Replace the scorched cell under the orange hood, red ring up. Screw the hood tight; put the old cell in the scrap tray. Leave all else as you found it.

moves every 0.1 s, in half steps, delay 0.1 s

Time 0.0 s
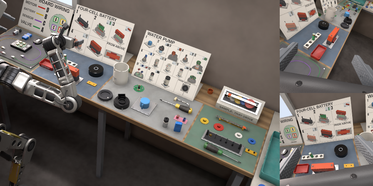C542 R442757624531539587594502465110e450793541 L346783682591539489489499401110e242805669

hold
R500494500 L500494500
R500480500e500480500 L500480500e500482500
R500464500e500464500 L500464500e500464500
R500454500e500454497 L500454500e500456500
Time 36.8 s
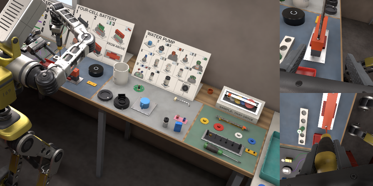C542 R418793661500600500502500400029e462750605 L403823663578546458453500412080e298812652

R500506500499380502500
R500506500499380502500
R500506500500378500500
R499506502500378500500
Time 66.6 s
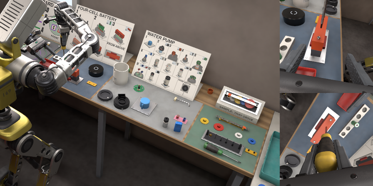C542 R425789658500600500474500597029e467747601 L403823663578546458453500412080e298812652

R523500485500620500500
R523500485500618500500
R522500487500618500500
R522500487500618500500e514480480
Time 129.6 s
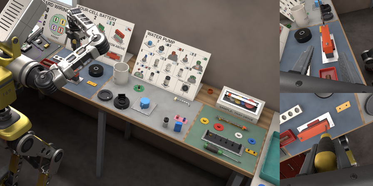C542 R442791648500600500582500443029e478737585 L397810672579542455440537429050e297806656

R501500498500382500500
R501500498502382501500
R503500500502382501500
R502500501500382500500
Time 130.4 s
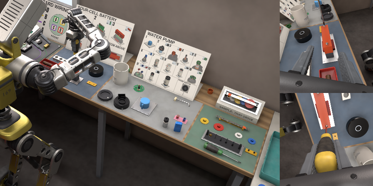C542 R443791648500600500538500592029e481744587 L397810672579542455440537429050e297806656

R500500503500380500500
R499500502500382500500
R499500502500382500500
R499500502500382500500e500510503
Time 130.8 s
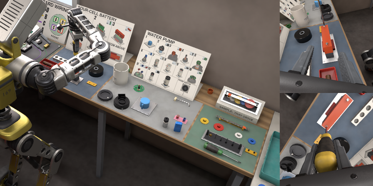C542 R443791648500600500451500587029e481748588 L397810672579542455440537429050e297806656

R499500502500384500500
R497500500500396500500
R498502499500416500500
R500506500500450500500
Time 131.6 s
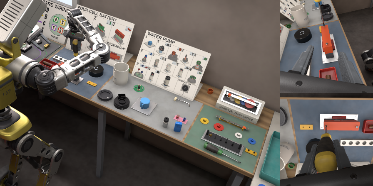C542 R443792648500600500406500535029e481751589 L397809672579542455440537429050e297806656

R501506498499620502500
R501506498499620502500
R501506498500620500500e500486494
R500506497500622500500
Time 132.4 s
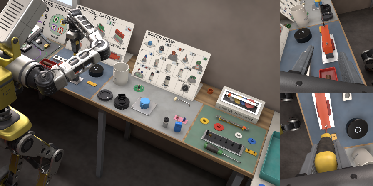C542 R443792648501600500554500584029e481746587 L397810672579542455440537429050e297806656

R498506499502620501500
R498506499500622500500
R499506502499622502500
R499506502500620500500
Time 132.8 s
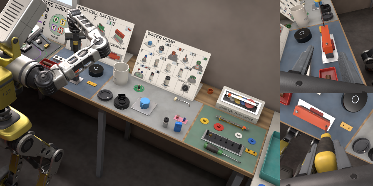C542 R443793647500600500599500510029e480742586 L397810672579542455440537429050e297806656

R499506502500620500500
R499506502500622500500e494480495
R499506502500622500500
R499506502500620500500
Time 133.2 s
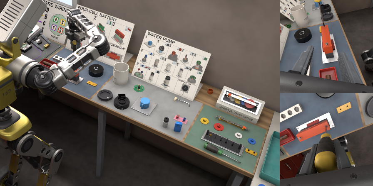C542 R442793648500600500570500429029e479738586 L397809672579542455440537429050e297806656

R499506502500618500500
R500506500500606500500
R500506500500586500500
R502506501500552500500
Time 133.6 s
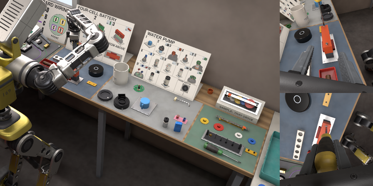C542 R442793648500600500496500400029e477734585 L397810672579542455440537429050e297806656

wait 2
R500506500
R500504500
R500496500
R500488500500494500500
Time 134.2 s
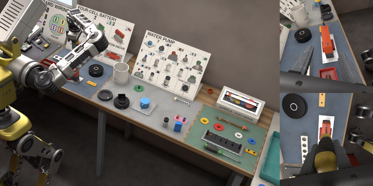C542 R442793648500600500482500402029e476733585 L397810672579542455440537429050e297806656

R501488498500452500500e501498498
R500496497500406500500e507510501
R501500498500386500500
R501500498500382500500
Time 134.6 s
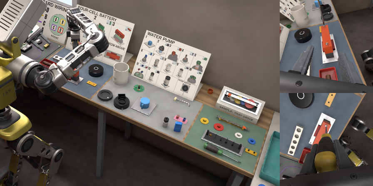C542 R442791648500600500529500404029e477734585 L397809672579542455440537429050e297806656

R500500500500382500500
R500502500500382500500
R503500500500382500500
R501500498500382500500e504514501
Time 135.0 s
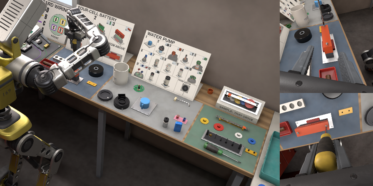C542 R442791648500600500593500462029e479739586 L397810672579542455440537429050e297806656

R501500498500382500500
R502500501500380500500
R502500501500380500500
R502502501500382500500
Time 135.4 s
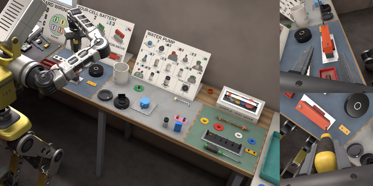C542 R443791648500600500587500549029e480743586 L397810672579542455440537429050e297806656

R502500501500382500500
R500500500500382500500e502510504
R499500502500382500500
R499502502500382500500
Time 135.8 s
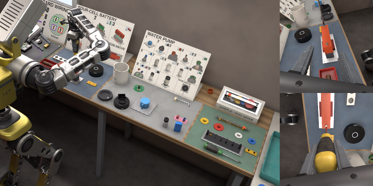C542 R443791648500600500516500599029e481746587 L397809672579542455440537429050e297806656

R502502501500382500500
R500500503500380500500
R499500502498380499500
R497500500498384499500e499504502
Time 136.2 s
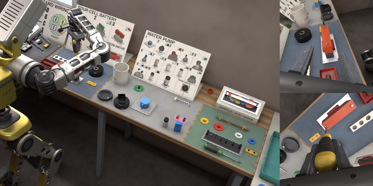C542 R443792648500600500433500574029e481749588 L397810672579542455440537429050e297806656

R499500502500398500500
R500500500500416500500
R500506500500450500500
R500510500500490500500
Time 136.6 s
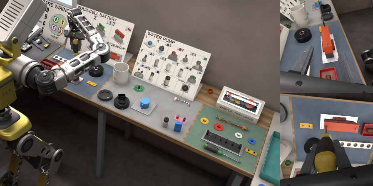C542 R443792648500600500401500513029e481751589 L397810672579542455440537429050e297806656

R500508500500548500500
R501506498500594500500
R501506498500616500500
R501506498500620500500
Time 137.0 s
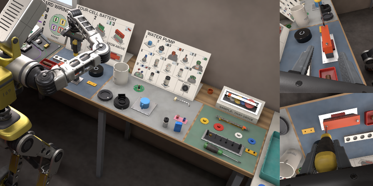C542 R443793648500600500416500554029e481751589 L397809672579542455440537429050e297806656

R501506498499620502500e500490497
R501506498499620502500
R500506497500620500500
R498506499500620500500
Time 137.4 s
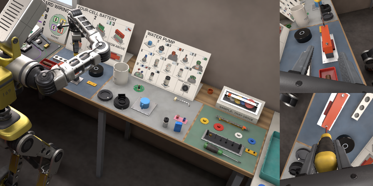C542 R443793648500600500489500599029e481749588 L397810672579542455440537429050e297806656

R498506499500622500500e500484494
R498506499500622500500
R498506499500620500500
R498506499502620501500
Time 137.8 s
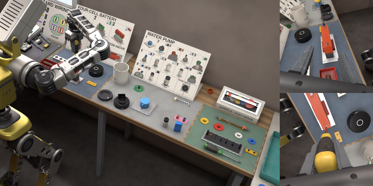C542 R443793648501600500571500570029e481745587 L397809672579542455440537429050e297806656

R498506499502620501500
R500506500500620500500e497482495
R499506502499622502500
R499506502500622500500
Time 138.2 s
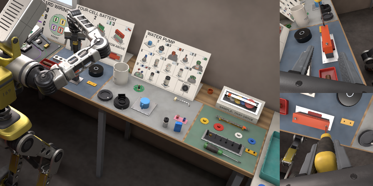C542 R443793647500600500599500489029e480742586 L397810672579542455440537429050e297806656

R499506502500620500500
R499506502500620500500e493480496
R499506502500620500500
R499506502500618500500
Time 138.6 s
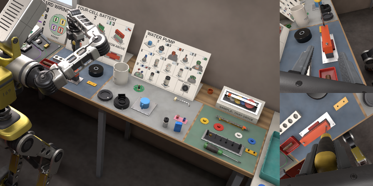C542 R442793648500600500553500415029e479738586 L397810672579542455440537429050e297806656

R499506502500606500500
R502506501500588500500
R502506501500552500500
hold
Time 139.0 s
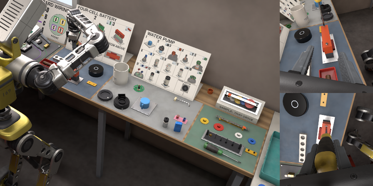C542 R442793648500600500485500401029e477735585 L397809672579542455440537429050e297806656

R500506500500504500500
hold
R500504500
R500496500
R500488500500492500500
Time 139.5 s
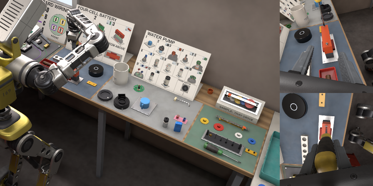C542 R442793648500600500482500402029e477734585 L397810672579542455440537429050e297806656

R500488500500452500500
R501496498500408500500e504510501
R501500498500386500500
R501500498500382500500
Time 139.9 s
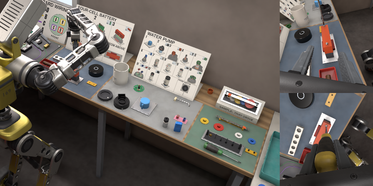C542 R442791648500600500528500404029e478735585 L397810672579542455440537429050e297806656

R501500498500382500500
R501502498500382500500
R500502500500380500500
R500500500500380500500
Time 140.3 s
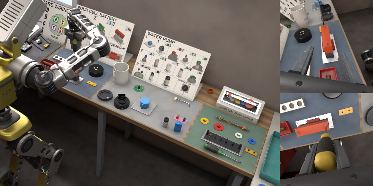C542 R442791648500600500593500462029e480740586 L397809672579542455440537429050e297806656

R503500500500382500500e503512503
R503500500500382500500
R502500501500382500500
R502500501500382500500
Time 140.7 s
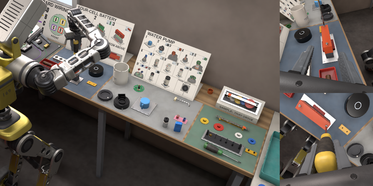C542 R443791648500600500587500549029e480743586 L397810672579542455440537429050e297806656

R500502500500382500500
R500500500500382500500
R502500501500382500500e502506501
R500500503500382500500
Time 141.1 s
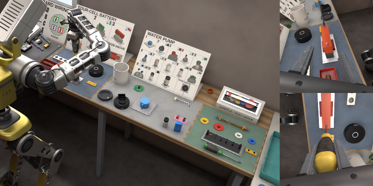C542 R443792648500600500516500599029e481747587 L397809672579542455440537429050e297806656

R499500502500380500500
R499502502500380500500
R499500502500382500500
R499500502500384500500
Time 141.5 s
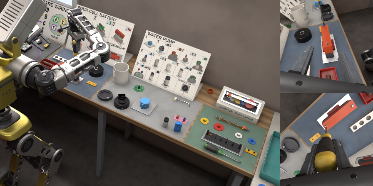C542 R443792648500600500433500574029e481750588 L397810672579542455440537429050e297806656

R499500502500396500500
R497502500500416500500
R498506499500450500500
R500510500500490500500
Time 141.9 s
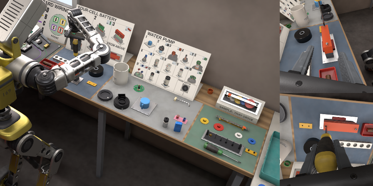C542 R443792648500600500401500513029e481752589 L397810672579542455440537429050e297806656

R500508500500548500500
R500506500500596500500e500490497
R501506498499616502500
R501506498499620502500
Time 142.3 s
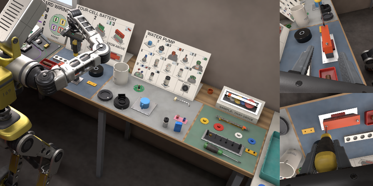C542 R443793648501600500416500554029e481752589 L397810672579542455440537429050e297806656

R501506498499620502500
R500506497500620500500
R500506497500620500500e501484493
R500506497499622502500
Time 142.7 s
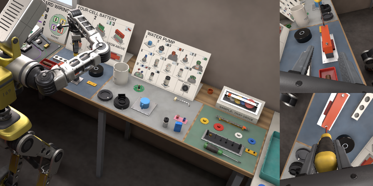C542 R443793648501600500489500599029e481750588 L397810672579542455440537429050e297806656

R500506500499622502500
R498506499499620502500
R498506499500620500500
R498506499500620500500
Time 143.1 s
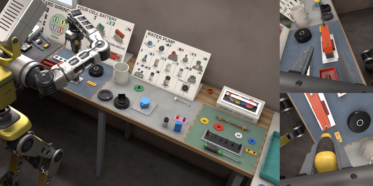C542 R443793648500600500571500570029e481746587 L397810672579542455440537429050e297806656

R498506499502622501500
R498506499500622500500e497482495
R499506502500620500500
R499506502500620500500
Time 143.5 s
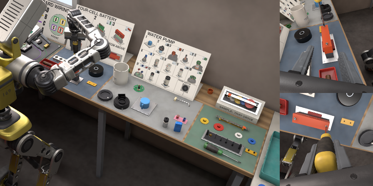C542 R442793647500600500599500488029e480743586 L397810672579542455440537429050e297806656

R499506502500622500500
R499506502500622500500
R499506502500620500500e494478495
R499506502500618500500
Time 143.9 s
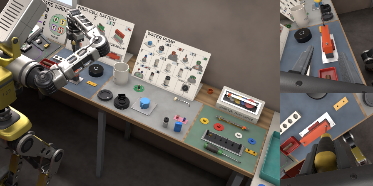C542 R442793648500600500553500415029e479740586 L397809672579542455440537429050e297806656

R502506501500606500500
R502506501500588500500
R502506501500552500500
hold
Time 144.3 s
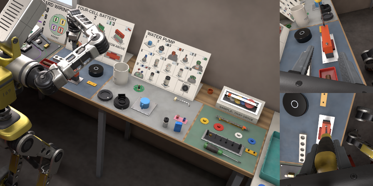C542 R442793648500600500485500401029e478736585 L397810672579542455440537429050e297806656

R500506500500504500500
hold
R500504500
R502496501
R502488501499494502500
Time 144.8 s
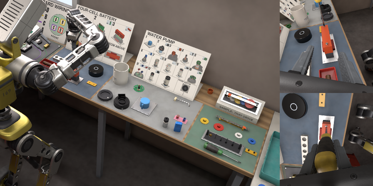C542 R442793648500600500482500402029e478735585 L397810672579542455440537429050e297806656

R501488498500452500500
R500496497500406500500
R501500498500386500500
R501500498500382500500
